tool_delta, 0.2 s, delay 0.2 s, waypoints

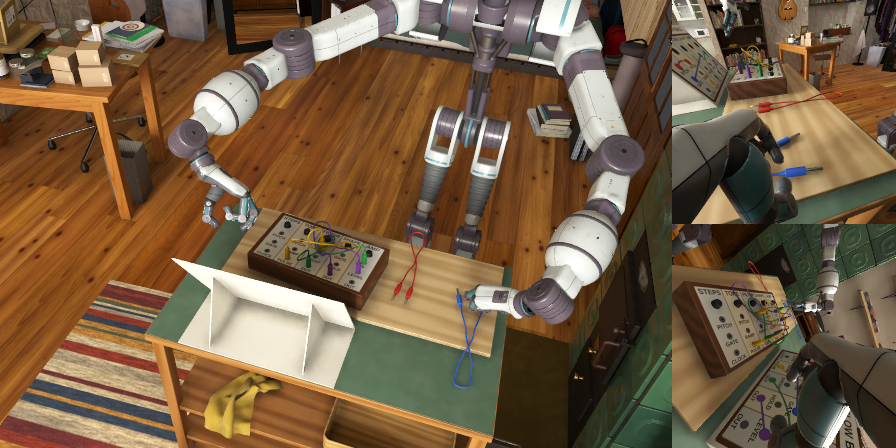R -236 1039 1168, -5 87 -50, 99 0 -12, 35, tips 23 20 140, 23 96 142, 9 54 93. L 466 1208 1065, 12 90 41, 96 0 -28, 11, tips 24 -36 133, 26 -81 135, 9 -54 93. Base. Camera 2044, 3 66 75, 100 -4 0

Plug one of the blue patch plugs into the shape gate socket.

R500500500500500500501t499499500i500500500m500501499 L503498505497500505501t500500500i500500500m500500500 B500500500
